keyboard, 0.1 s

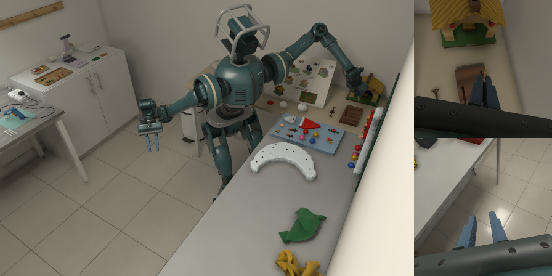R -307 920 1049, 11 74 -66, -99 0 -16, 25. L 855 1007 1558, 49 83 27, 56 -7 -82, 4. Base. Camera 1148, -4 64 77, 100 6 0

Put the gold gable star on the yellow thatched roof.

L> d6 r10 w8 k1 e5 x3
